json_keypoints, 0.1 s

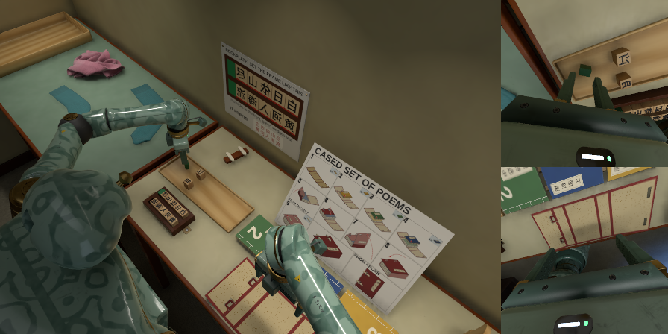R 383 -230 215, -1 0 -100, -1 -100 0, 110. L 536 366 64, -1 0 -100, -50 -87 0, 33. Base. Camera 133 -392 994, 45 46 -77, 72 -69 1
{"right": {"points": [385.0, -230.3, 334.7, 383.9, -165.2, 214.7, 382.7, -295.2, 214.6]}, "left": {"points": [537.7, 365.6, 183.6, 523.3, 342.7, 63.7, 549.7, 388.9, 63.5]}, "base": [0.0, 0.0, 0.000]}

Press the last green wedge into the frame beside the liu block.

{"right": {"points": [384.9, -230.4, 334.6, 383.8, -165.2, 214.7, 382.6, -295.2, 214.6]}, "left": {"points": [537.2, 366.4, 182.3, 522.9, 343.5, 62.3, 549.4, 389.7, 62.2]}, "base": [0.0, 0.1, 0.000]}
